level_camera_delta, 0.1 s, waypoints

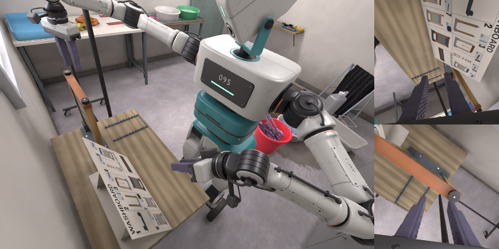R -428 415 702, -1 100 0, -91 -1 42, 44. L 43 504 313, -56 72 42, -77 -26 -57, 32. Base. Camera 832, 9 71 70, 99 -13 0

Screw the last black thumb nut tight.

R558480494500463499500 L500500500 B500500500
